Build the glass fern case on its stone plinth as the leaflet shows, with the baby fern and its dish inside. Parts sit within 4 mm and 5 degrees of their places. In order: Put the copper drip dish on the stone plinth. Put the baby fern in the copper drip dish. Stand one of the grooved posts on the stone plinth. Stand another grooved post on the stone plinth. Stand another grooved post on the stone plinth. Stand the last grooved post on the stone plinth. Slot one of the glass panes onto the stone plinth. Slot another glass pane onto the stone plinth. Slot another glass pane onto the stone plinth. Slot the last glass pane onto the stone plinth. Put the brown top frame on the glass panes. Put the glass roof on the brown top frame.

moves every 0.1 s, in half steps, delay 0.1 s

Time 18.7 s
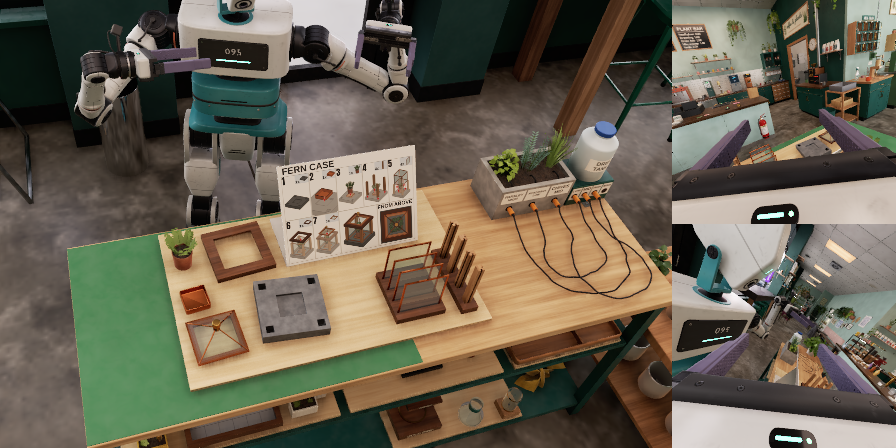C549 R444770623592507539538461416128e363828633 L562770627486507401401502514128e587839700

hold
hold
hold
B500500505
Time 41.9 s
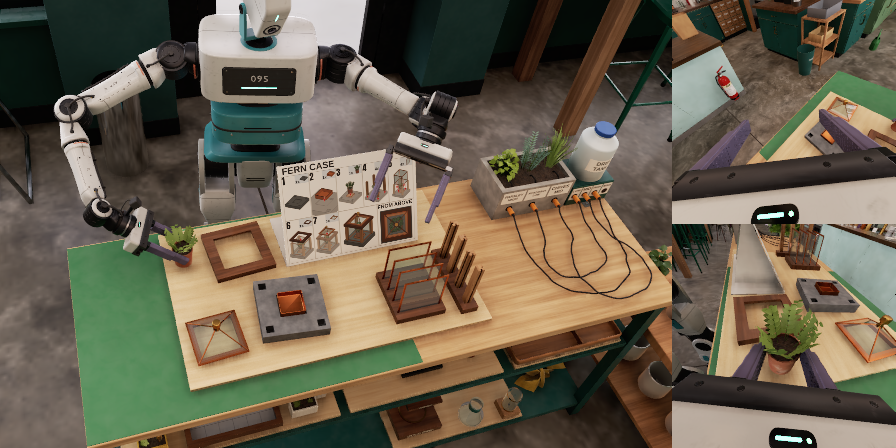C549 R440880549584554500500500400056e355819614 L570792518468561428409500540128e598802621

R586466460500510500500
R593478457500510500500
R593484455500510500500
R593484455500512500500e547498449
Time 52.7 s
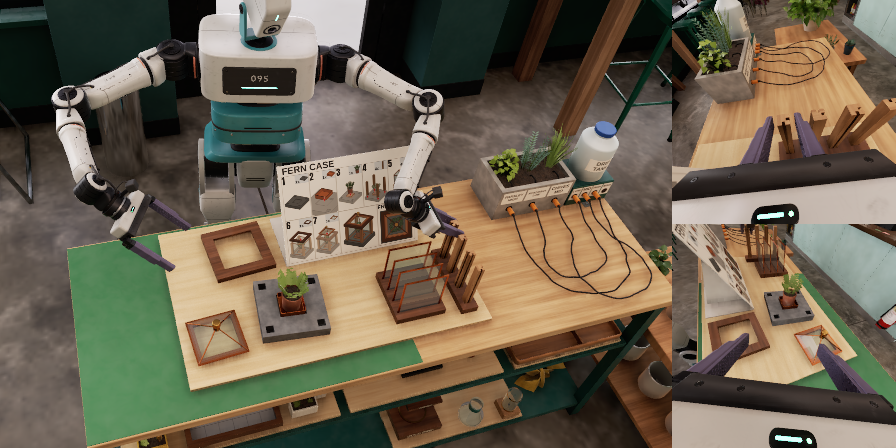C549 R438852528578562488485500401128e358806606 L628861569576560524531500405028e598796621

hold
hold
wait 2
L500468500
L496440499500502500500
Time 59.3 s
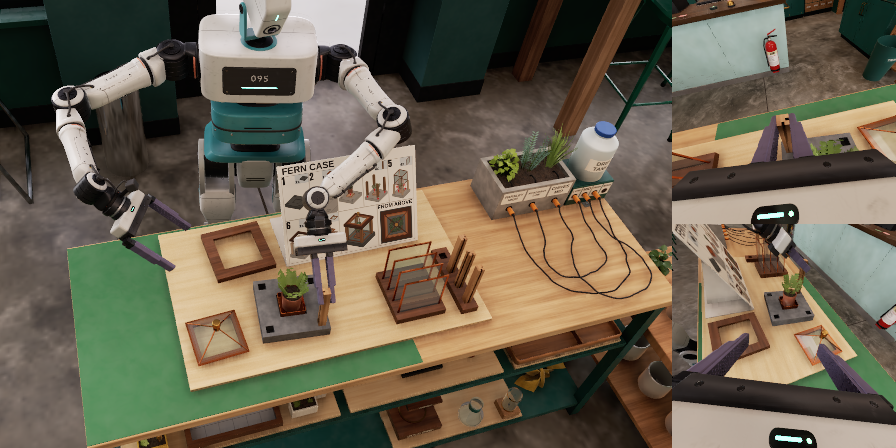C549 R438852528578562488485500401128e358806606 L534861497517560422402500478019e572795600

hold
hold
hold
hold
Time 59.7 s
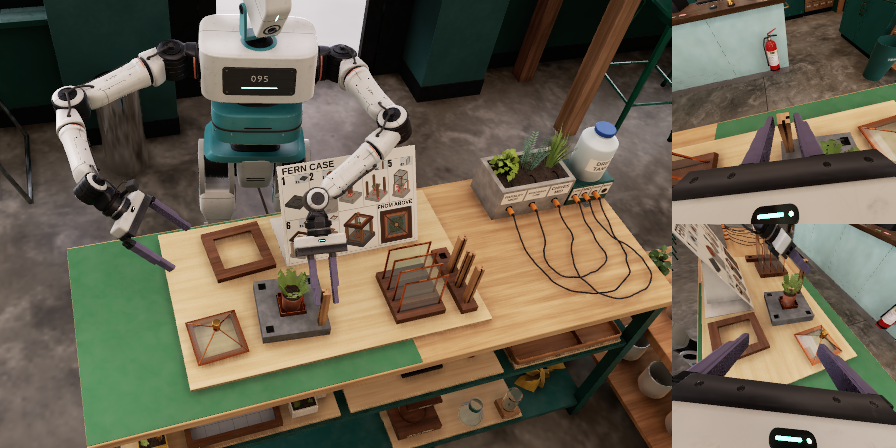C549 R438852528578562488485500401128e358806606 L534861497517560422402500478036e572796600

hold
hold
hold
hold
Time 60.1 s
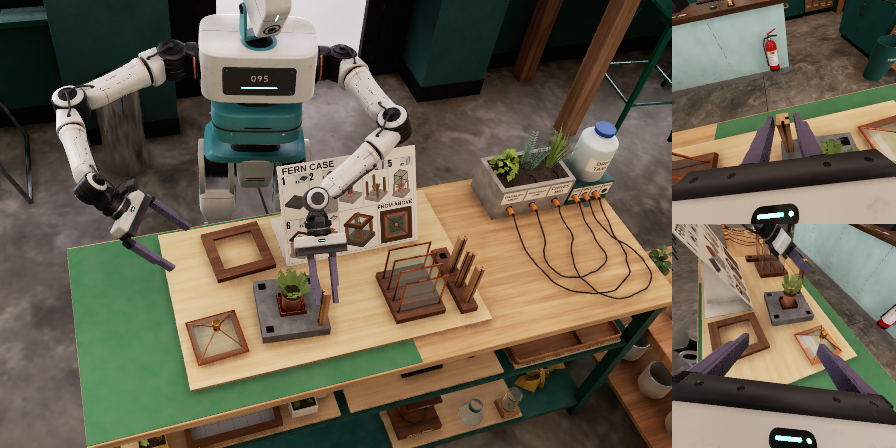C549 R438852528578562488485500401128e358806606 L534861497517560422402500478036e572796600

hold
hold
hold
hold
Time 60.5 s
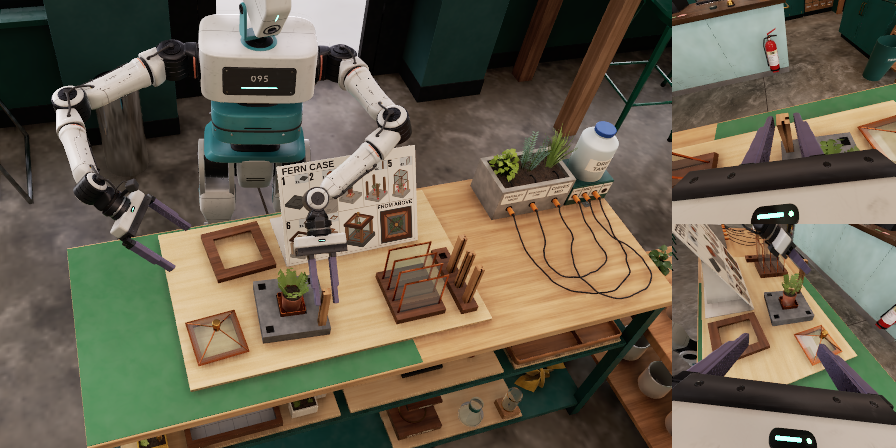C549 R438852528578562488485500401128e358806606 L534861497517560422402500478036e572796600

hold
hold
hold
hold
hold
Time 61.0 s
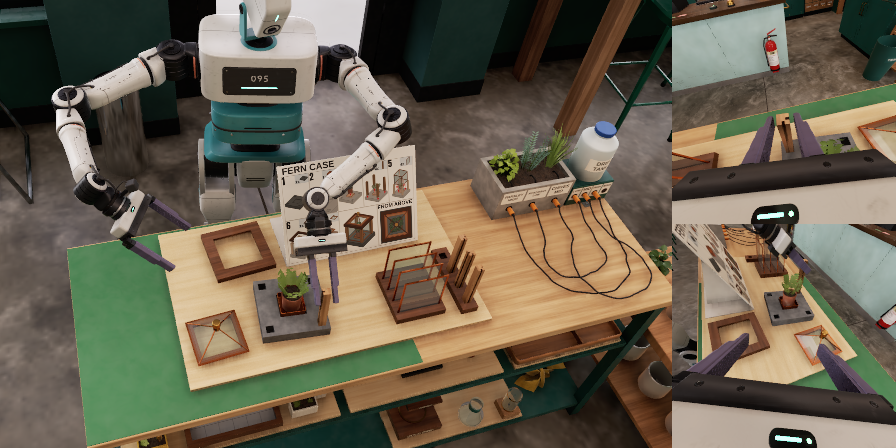C549 R438852528578562488485500401128e358806606 L534861497517560422402500478036e572796600

L498474514
L497446526500500500503
L502424537e527450521
L515424543e534448528
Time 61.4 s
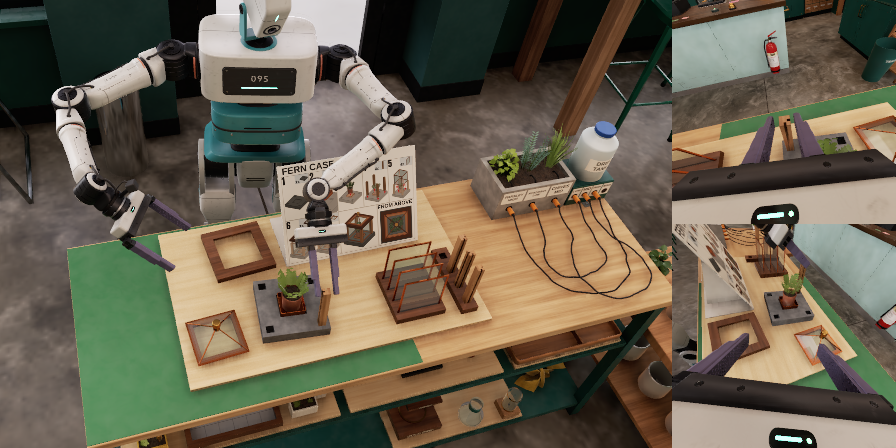C549 R438852528578562488485500401128e358806606 L534851502517560422402500478039e576789602

L547444545e554466542
L578470544502498500500e568480554
L594486545502496500500
L594492545500496500500
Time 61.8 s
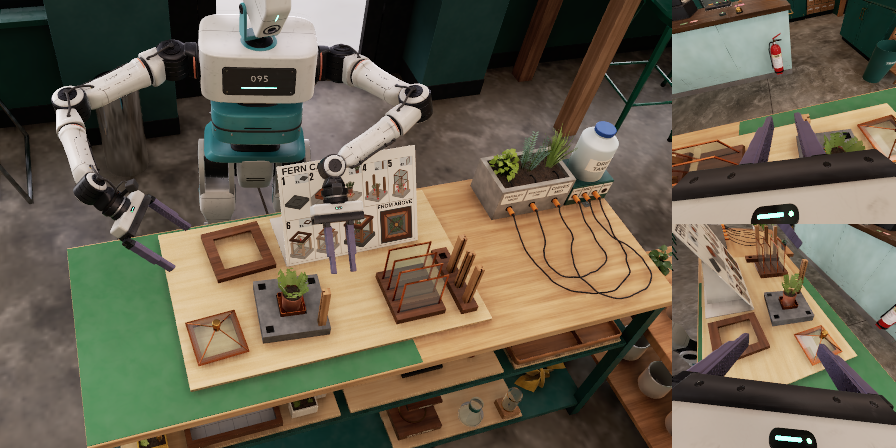C549 R438852528578562488485500401128e358806606 L548843512518561423403500477039e590784614

L594494545
L594496545500496500500e558504573
L593498547e552504576
L591500548
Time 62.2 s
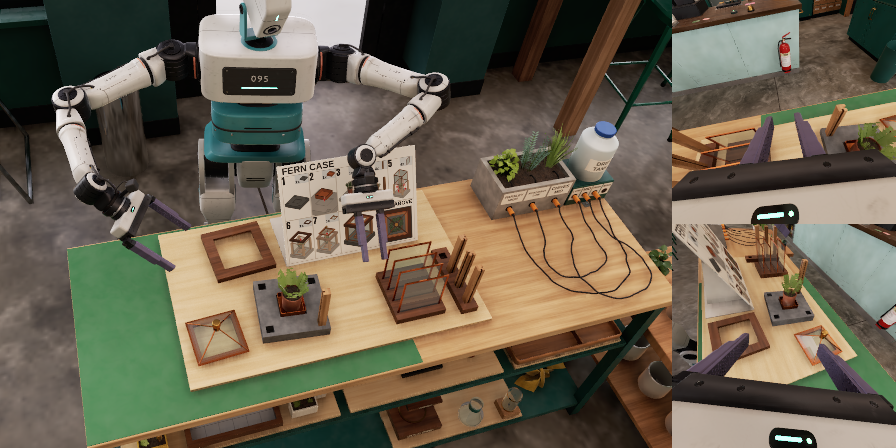C549 R438852528578562488485500401128e358806606 L568842522520560423403500475039e603786630

L591504548502498500500
L591506548502496500500
L591506548
L591508548500496498500
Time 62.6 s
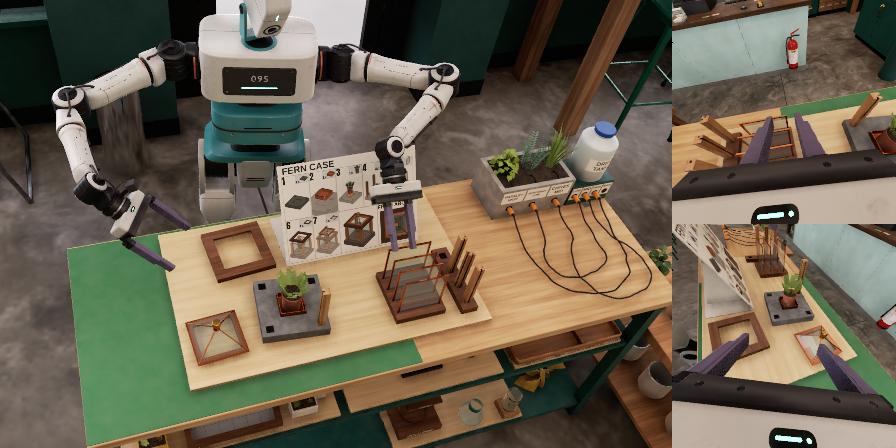C549 R438852528578562488485500401128e358806606 L588843533521561423404500474039e612791649

L591510550
L591512550500498500500
L591512550500496500500
L589514550
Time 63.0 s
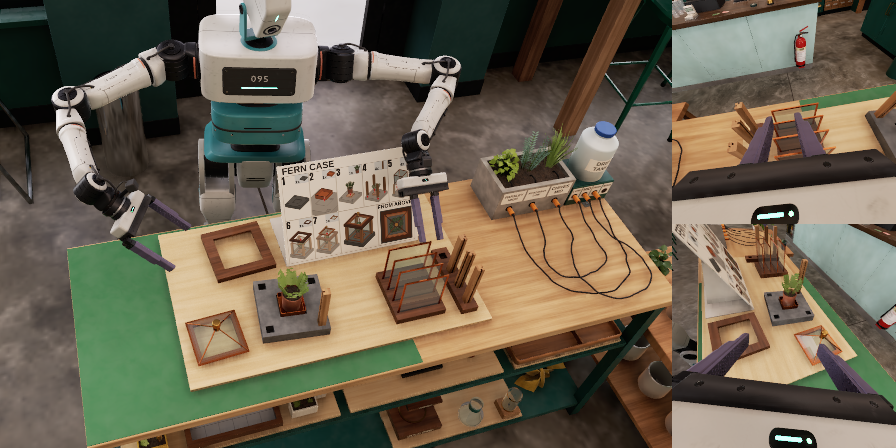C549 R438852528578562488485500401128e358806606 L608845544523561424404500471039e615798667

L585516549
L579516546502498500500
L562512537
L544508526500498500500e493518529
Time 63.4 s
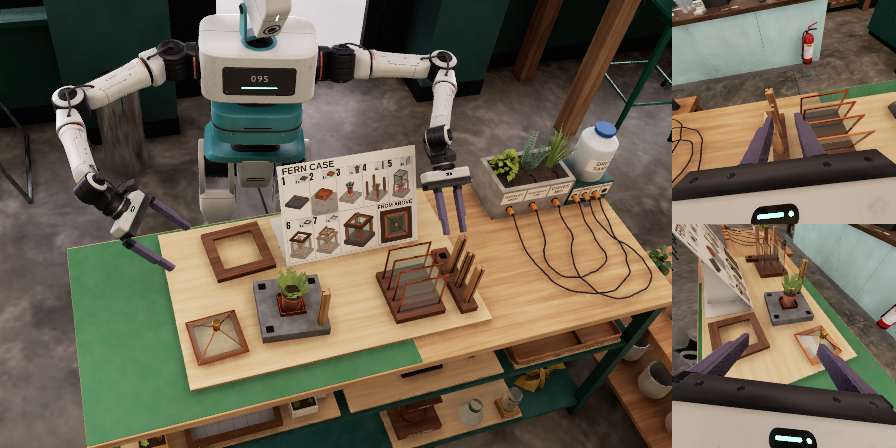C549 R438852528578562488485500401128e358806606 L624848554523561425404500470039e614803680

L524506514
L511502506
L504502503
L502500500
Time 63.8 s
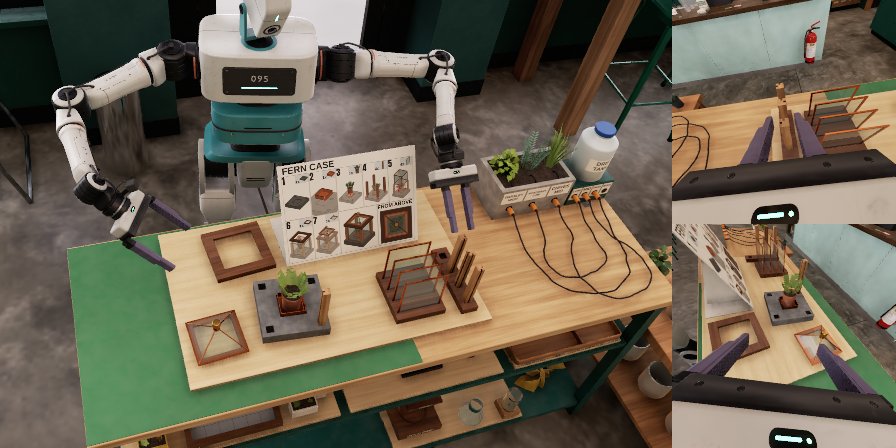C549 R438852528578562488485500401128e358806606 L628849556524561424405500470039e613804682

hold
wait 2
L501516492
L505534485
L507544481
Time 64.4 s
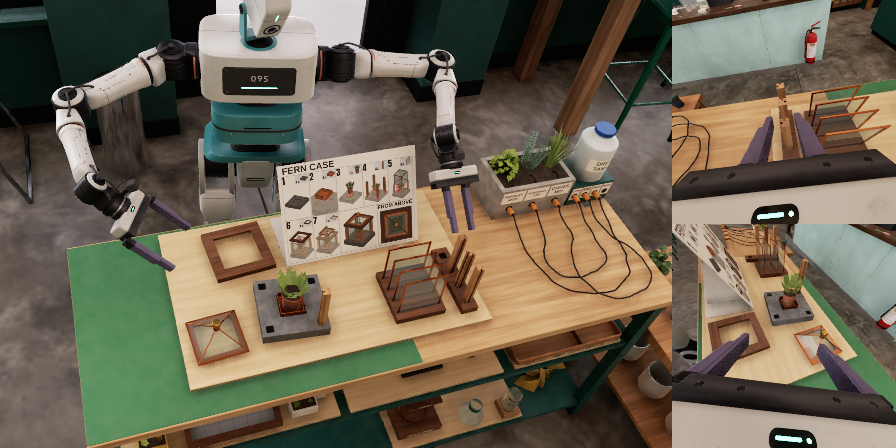C549 R438852528578562488485500401128e358806606 L628851555524561424405500470039e614804680

L507542481
L507538483
L504530487
L501518492
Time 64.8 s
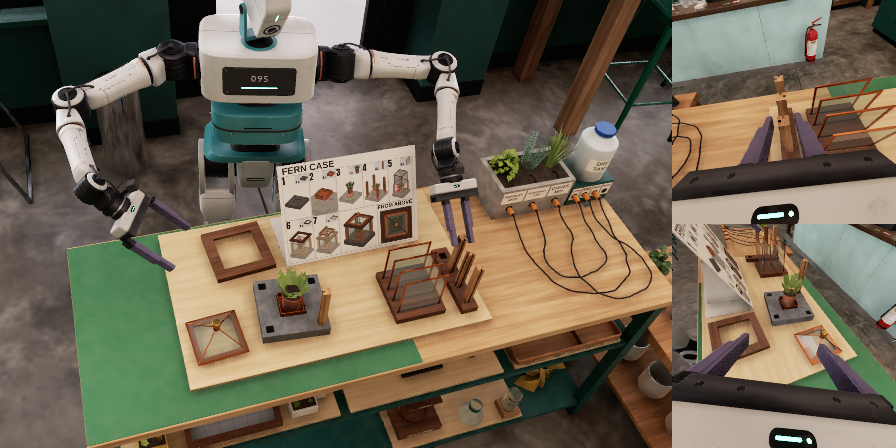C549 R438852528577562488485500401128e358806606 L630860551524561425405500470039e614802675

hold
hold
L500500500500500500461
L500500500
hold
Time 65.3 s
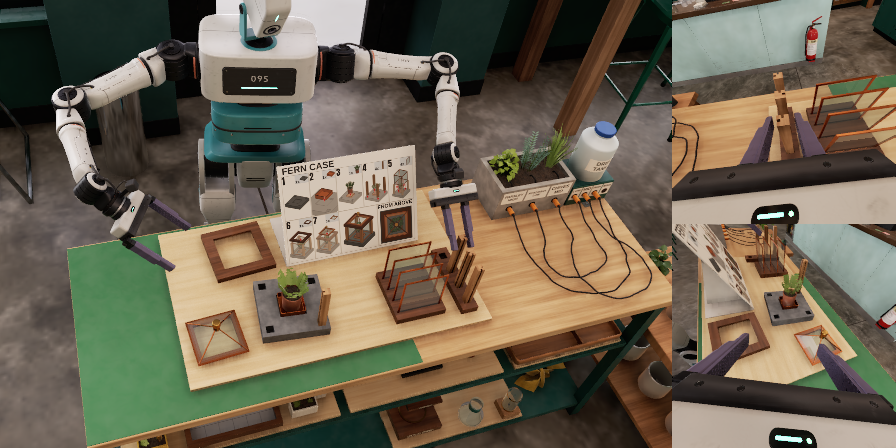C549 R438852528578562488485500401128e358806606 L630861550524561424405500470039e614801674

hold
hold
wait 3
L500470500
L500436500
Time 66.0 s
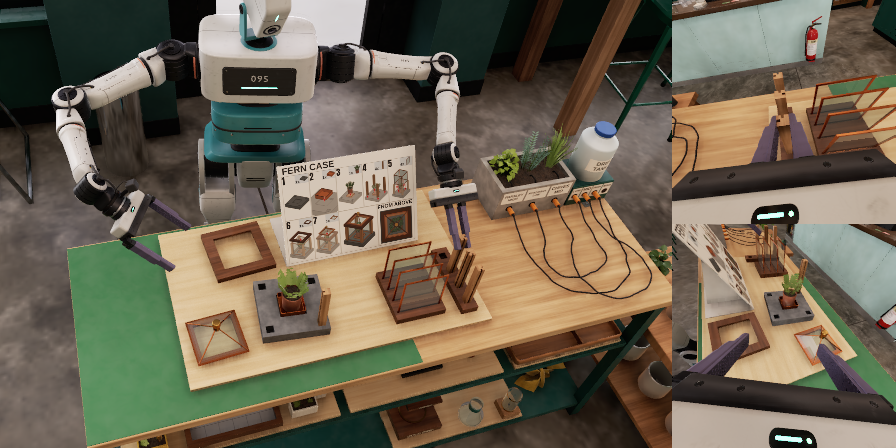C549 R438852528578562488485500401128e358806606 L630861551524561425405500470019e614802675

L496410501
L489400502
L484394501
L475396502
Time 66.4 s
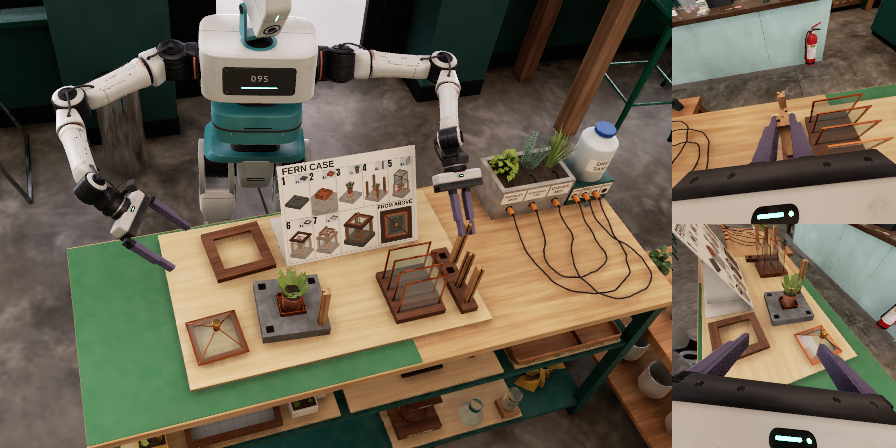C549 R438852528578562488485500401128e358806606 L628841551524561425405500470019e614801677

L463400504
L450408505
L430432506
L410460506
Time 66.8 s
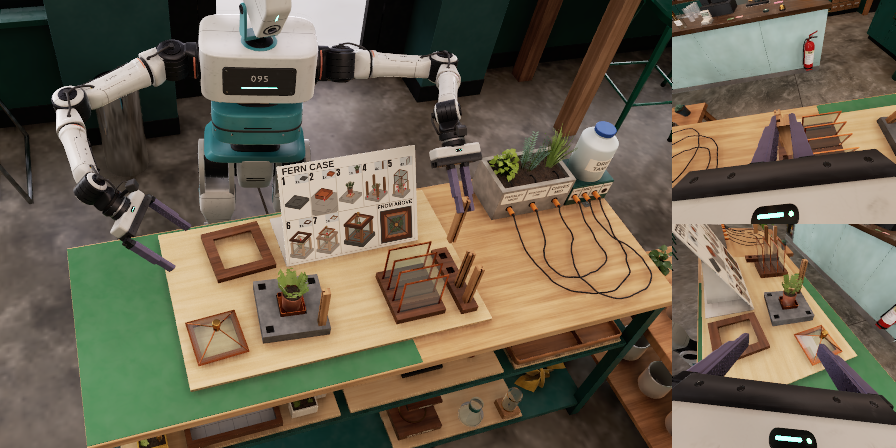C549 R438852528578562488485500401128e358806606 L619820552524561424405500470019e615799674

L398480502
L395494498
L394502494500502500500
L393508487e496466444
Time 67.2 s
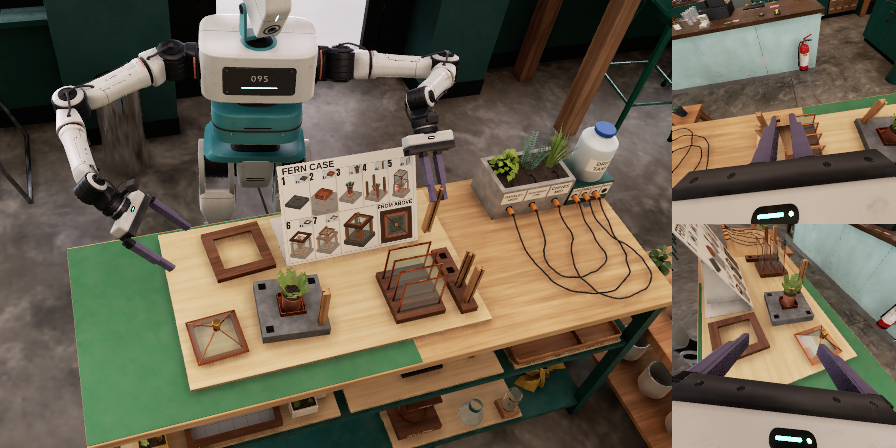C549 R438852528577562488485500401128e358806606 L597817552524561424405500470019e615795666

L393512483e490458431
L396512482500504500500e484458428
L394518479
L396520478500504502500
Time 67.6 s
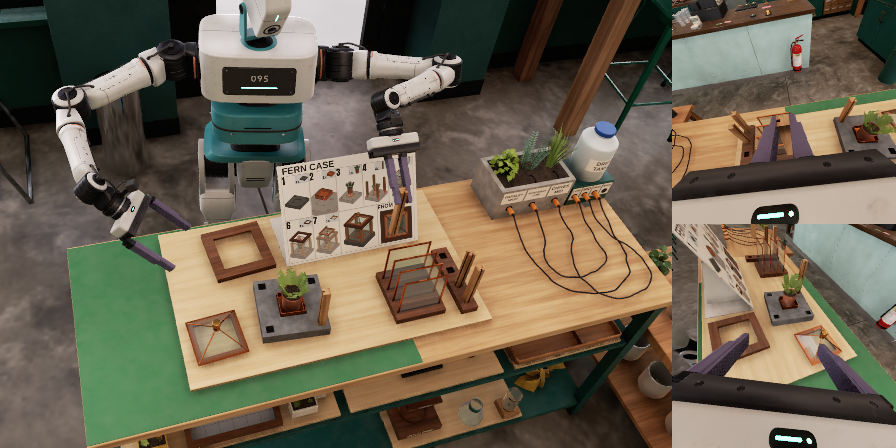C549 R438852528577562488485500401128e358806606 L574819549523561424404501471019e611786650

L397522476
L397522474e451468406
L397524474500504500500e441470406
L399526472e435480409
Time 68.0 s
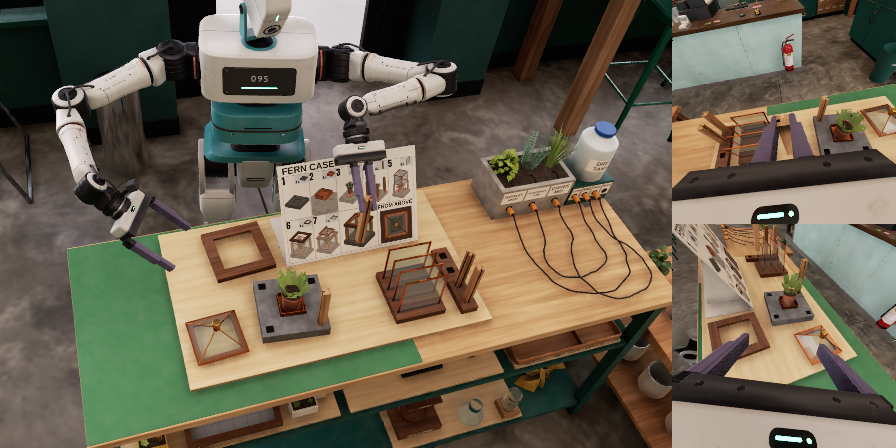C549 R438852528577562488485500401128e358806606 L552824543522561424404500473019e601779629

L401528473e428490412
L402528471500504502500e426496422
L400528468e421500427
L402530471500504500500e416504433
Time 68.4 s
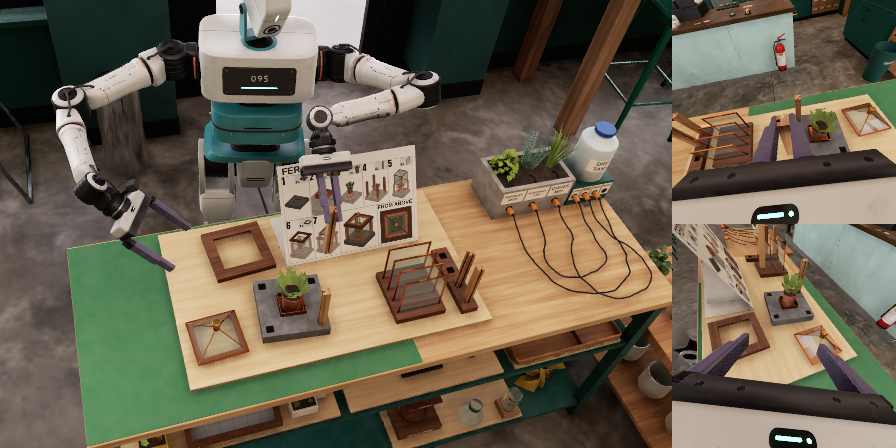C549 R438852528577562488485500401128e358806606 L530830536520561423403500475019e584778611

L402530471500504500500
L402532469500504500500
L402532467
L406534467500504502500
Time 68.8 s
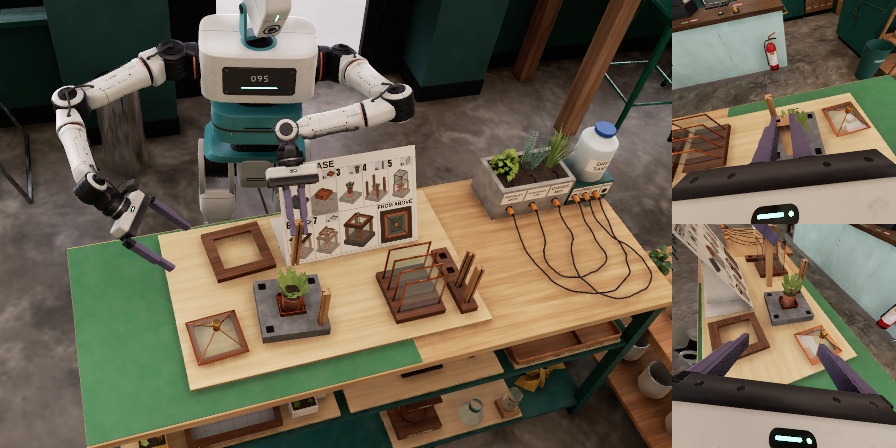C549 R438852528577562488485500401128e358806606 L508837529519561423403500477019e564781598

L418546471500504502500e424528470
L437556477e435528478
L466556488
L490548496500502500500
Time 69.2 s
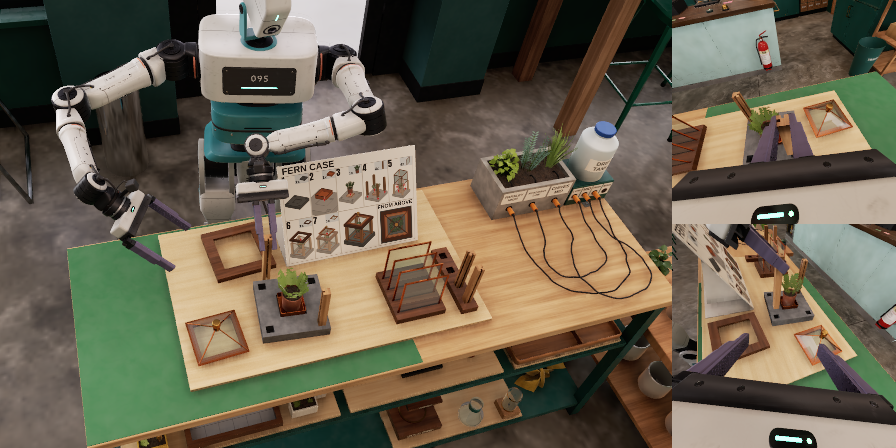C549 R438852528577562488485500401128e358806606 L492848524517561423402500478019e550788593

L502530500
L500514500
L500504500
hold
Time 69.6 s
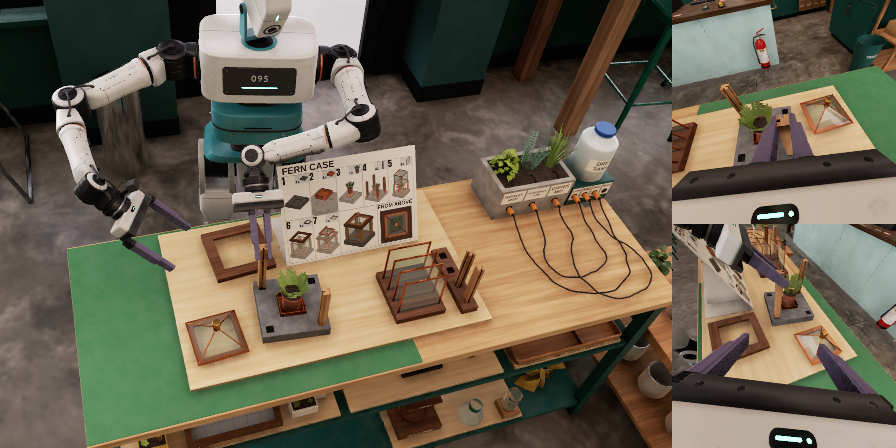C549 R438852528577562488485500401128e358806606 L492853523517561423402500479019e550790593

hold
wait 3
L502502500
L504504501
L502506500
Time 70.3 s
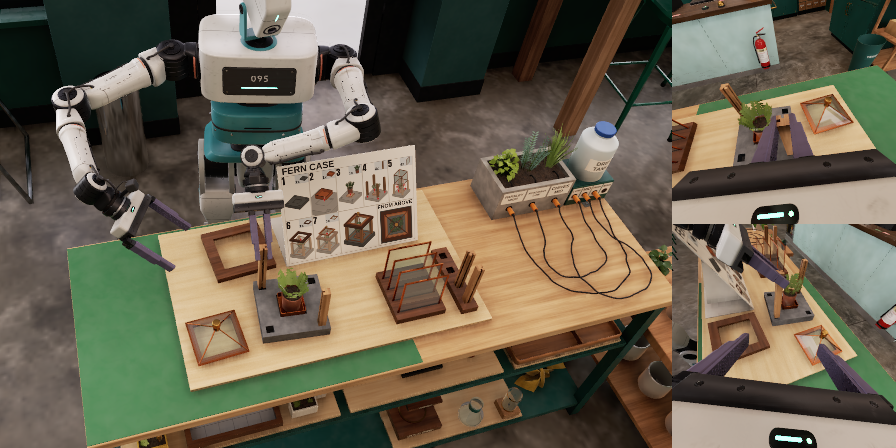C549 R438852528578562488485500401128e358806606 L492854524517561423402500479019e551790593

L500506500
L500506500
L500506500
L500508500
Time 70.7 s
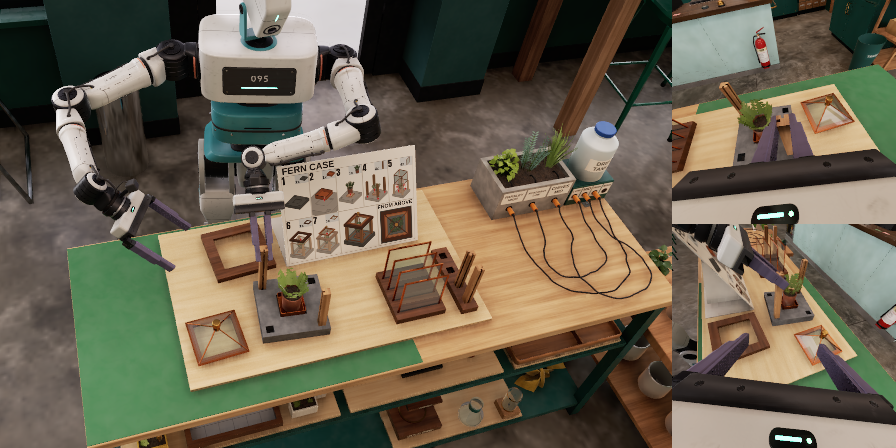C549 R438852528578562488485500401128e358806606 L492855524517561423402500479019e550791593

L500512500
L500512500
L500510500
L500510500
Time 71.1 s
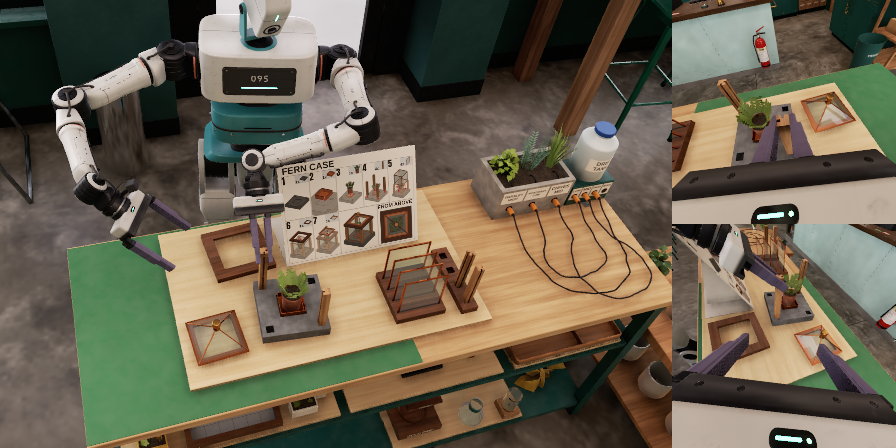C549 R438852528578562488485500401128e358806606 L492857523517561423402500479019e550793592

L500512500
L500512500
L500510500
L500508500
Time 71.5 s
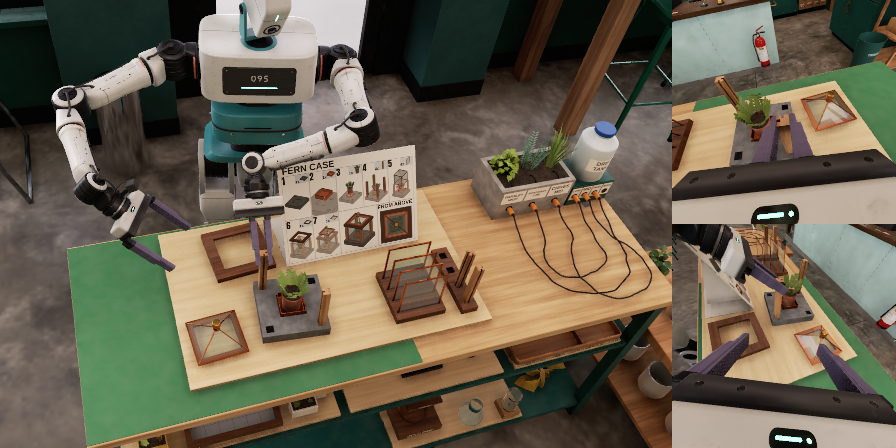C549 R438852528578562488485500401128e358806606 L492860523517561423402500479019e550794592

L500508500
L500506500
hold
hold
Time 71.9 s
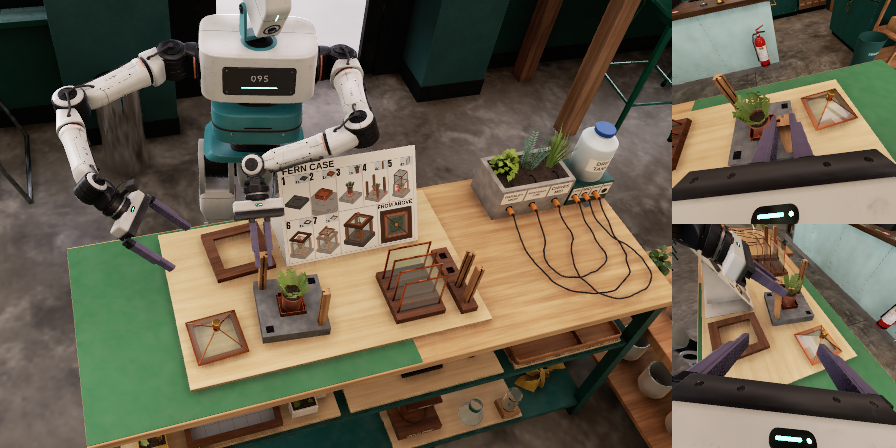C549 R438852528578562488485500401128e358806606 L492861523517561423402500479019e550795592

L500504500500500500517
hold
hold
hold
hold
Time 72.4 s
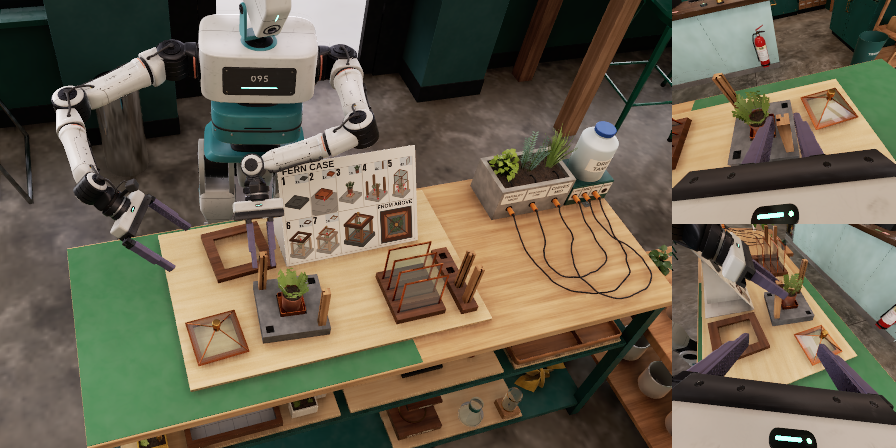C549 R438852528578562488485500401128e358806606 L492861524517561423402500479036e550795592

hold
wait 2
L498474512
L498446524500498500503
L510428534500494500500
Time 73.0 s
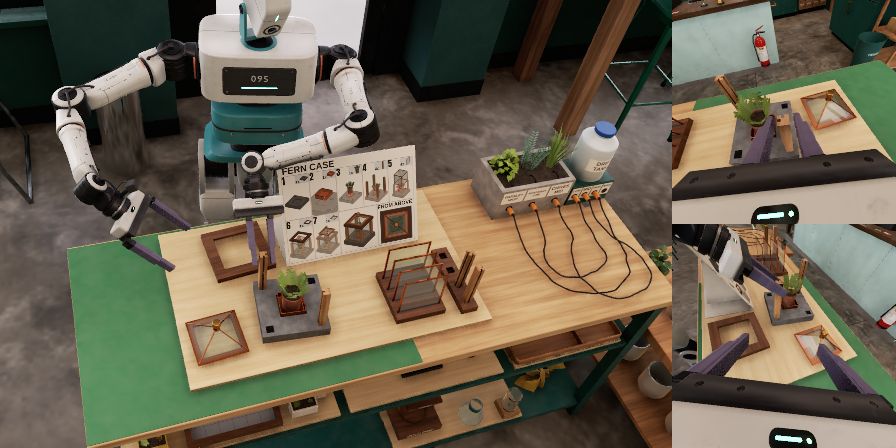C549 R438852528578562488485500401128e358806606 L492856526517561423402500478036e550792593

L530428540500490500500e525454510
L565452534500480500500e534460514
L595480523500472500500e544484514
L609494517500468500500e550496515
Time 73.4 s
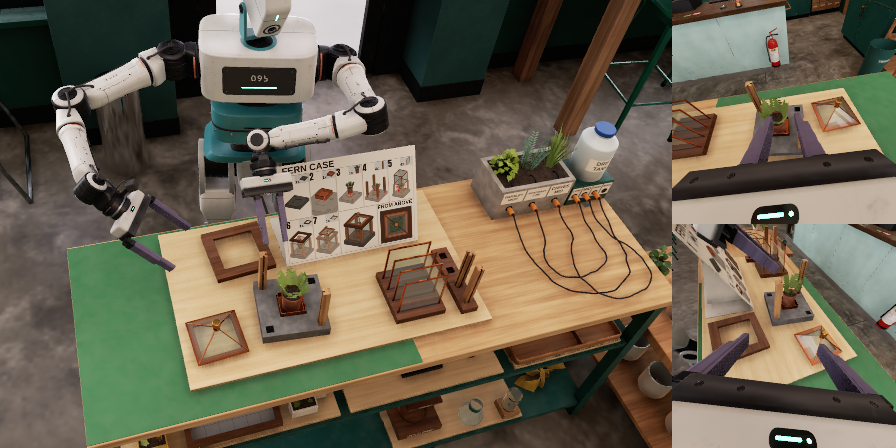C549 R438852528578562488485500401128e358806606 L505845533527561426406500465039e558785595

L611496517500468500500
L608498519500468498500
L608498519500468498500
L608498519500468498500
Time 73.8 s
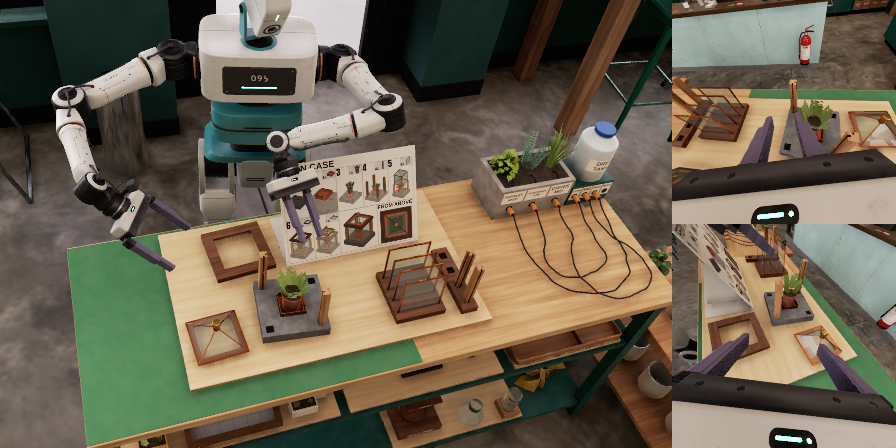C549 R438852528578562488485500401128e358806606 L528844537544561434417500444039e569785600

L608496521500468500500e548496527
L608496521500468500500e546494528
L606496521500468500500
L606498521500468498500
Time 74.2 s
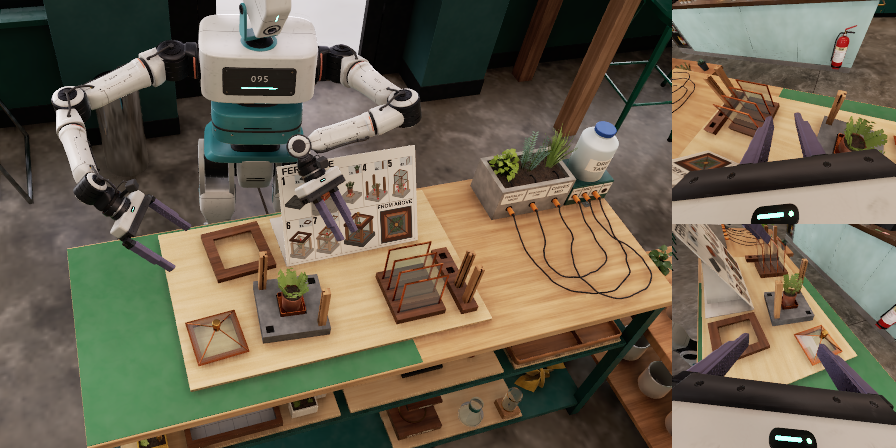C549 R438852528578562488485500401128e358806606 L552844542558561446432499426039e580785606

L608498521500468498500
L606498521500468500500
L606496521500468500500e535500531
L602496522500468500500e531498530
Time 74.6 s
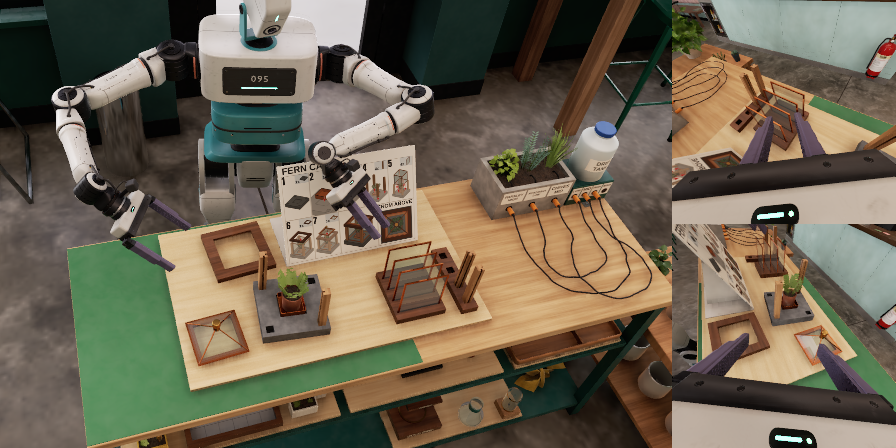C549 R438852528578562488485500401128e358806606 L575843547569561462452500412039e590786613

L594496521500472500500
L576498515500478498500
L557498512500482498500
L529500507
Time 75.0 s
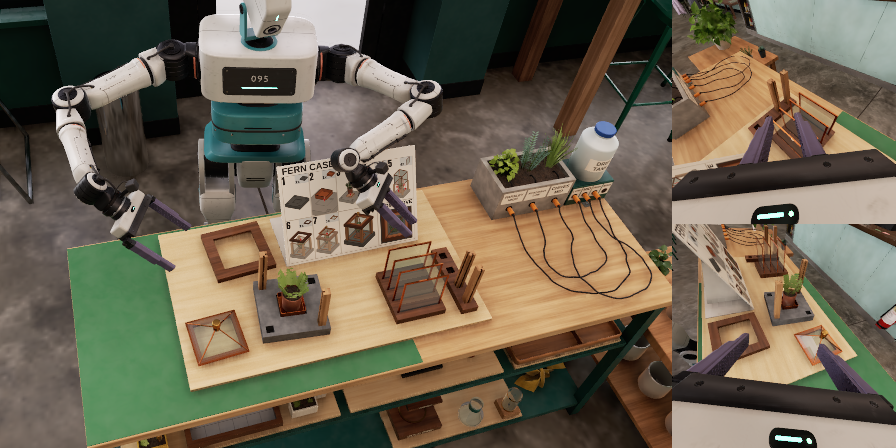C549 R438852528578562488485500401128e358806606 L592843550575561475468500405039e595786618

L508500501
L500498500500500500500
hold
B500500499
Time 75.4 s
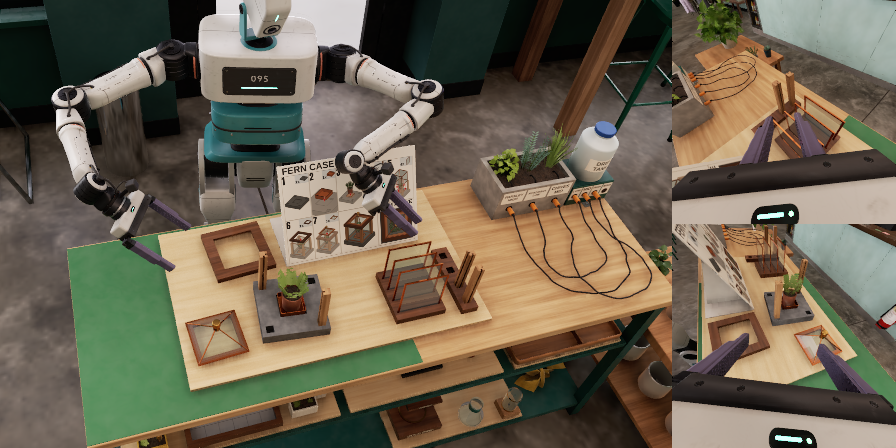C549 R438852528578562488485500401128e358806606 L593843551575561476469500405039e595786619

B500500492
B500500478
L498500498 B500500461
R496500501 L496500497 B500500447
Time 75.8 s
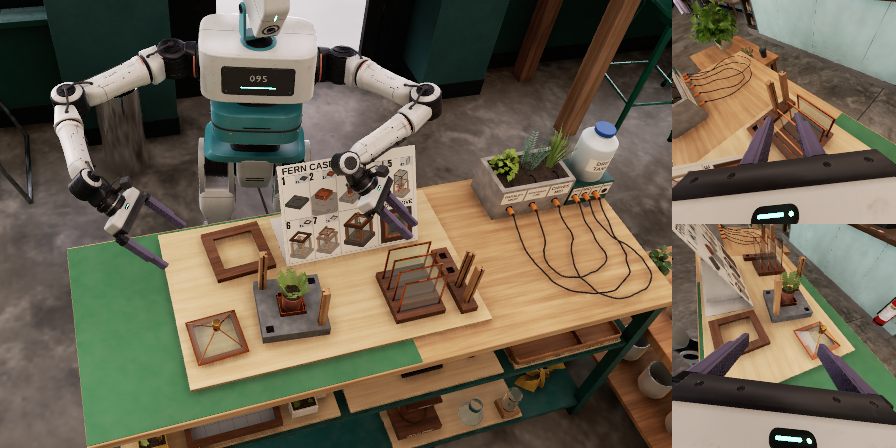C549 R429852531577562483479500402128e354806613 L586843543574561471463500407039e591786611

R496500501 L496500499 B500500438
B500500433
L498500500 B500500431
B500500434
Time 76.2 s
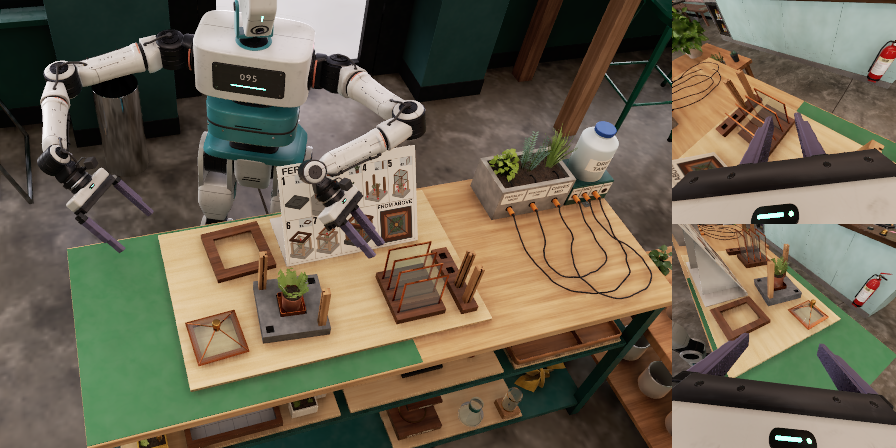C549 R401852543572562469460500408128e344806639 L557843524567561457446500416039e576786589

B500500442
B500500453
L502500500 B500500467
L504500501 B500500483
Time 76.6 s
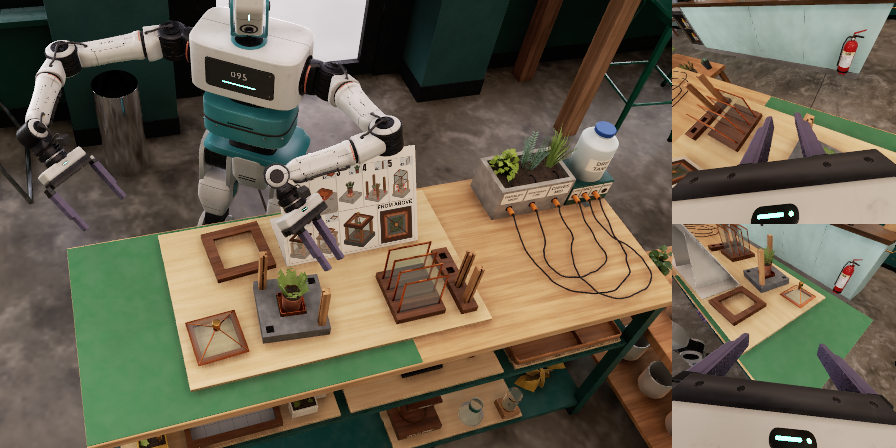C549 R382852555566562458447500415128e340806659 L534843514560561448434500425039e562786575

R502500498
L504500501
R502500498
L500500500
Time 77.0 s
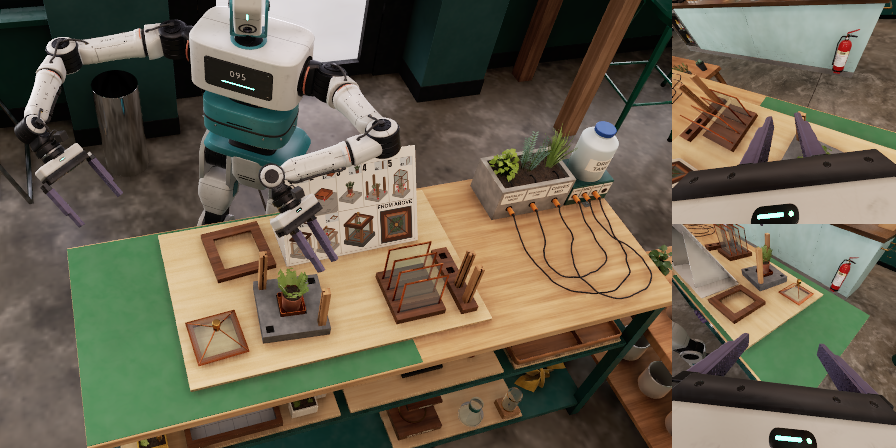C549 R382852556566562458446500416128e340806659 L533843514559561447433500425039e562786575

hold
hold
L504502499
L529506499500494500500
L557510500500488500500
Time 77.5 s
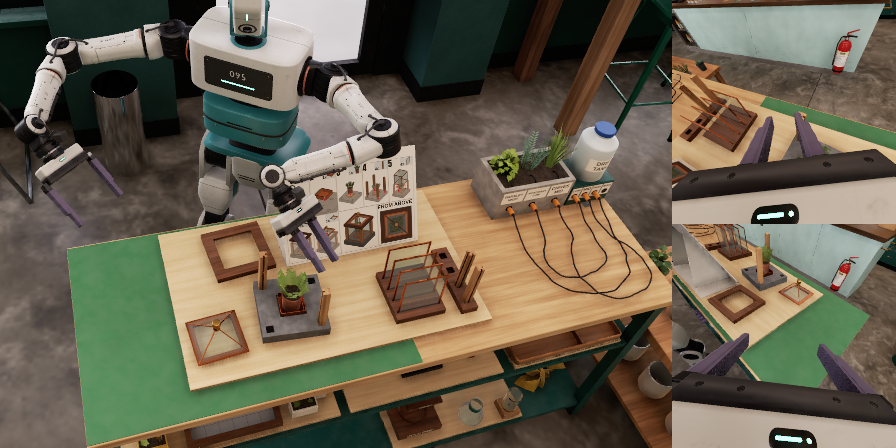C549 R382852556566562458446500416128e340806659 L535843514560561448435500424039e563787576

L583514502500482500500
L599516505500476500500
L604516510500474500500
L603514514500474500500
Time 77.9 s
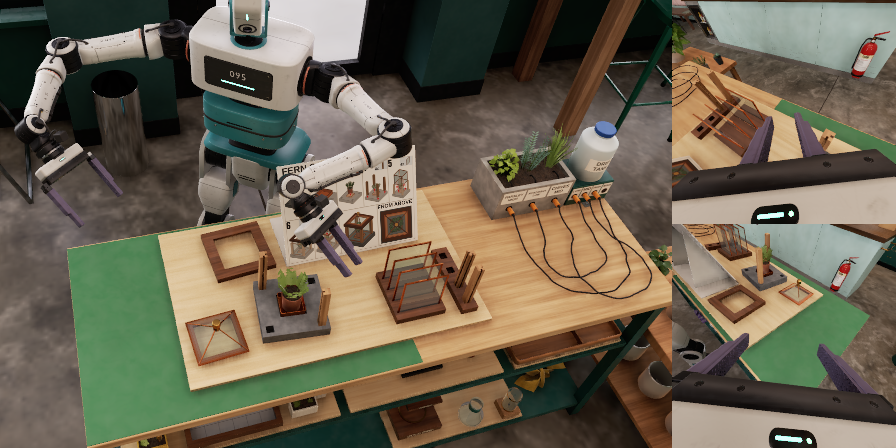C549 R382852556566562458446500416128e340806659 L555846515567561458448500415039e573790581

L602512518500472498500e538506527
L602510520500470498500e534504526
L601506524500470500500e532506526
L601506528500470500500
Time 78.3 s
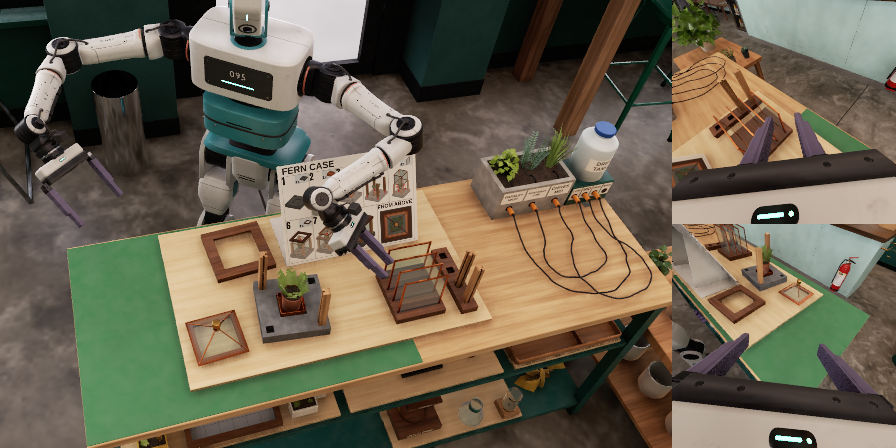C549 R382852556566562458446500416128e340806659 L578849519575561474467500405039e581791587

L600504530500468500500
L600504534500468498500
L597502535500468498500
L595500537498468500500
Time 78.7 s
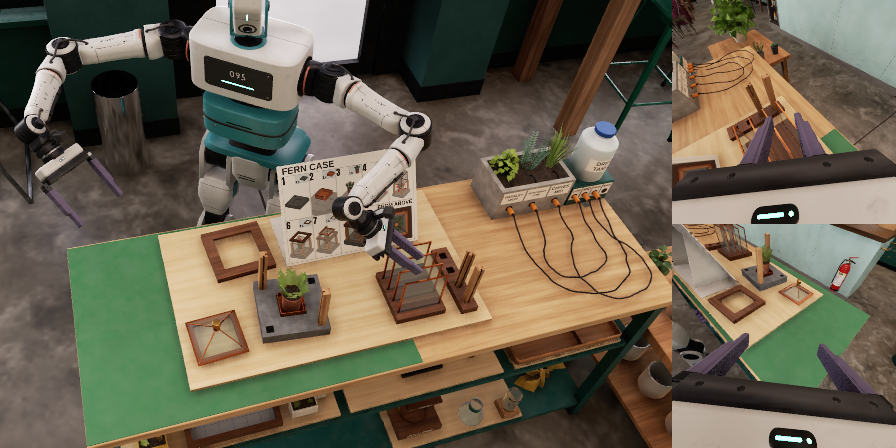C549 R382852556566562458446500416128e340806659 L600850527579561493491501400039e587794593

L595500539498466500500
L594500541500466498500
L590498540500468498500
L583496539500470500500
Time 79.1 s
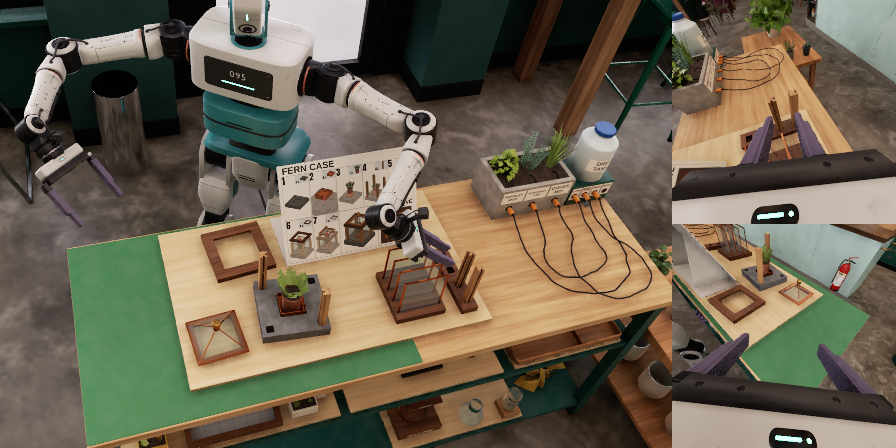C549 R382852556566562458446500416128e340806659 L620849535579561513516500401039e591795597

L564498531500476500500
L545498524500484498500
L524498512500492498500
L511498506500496500500
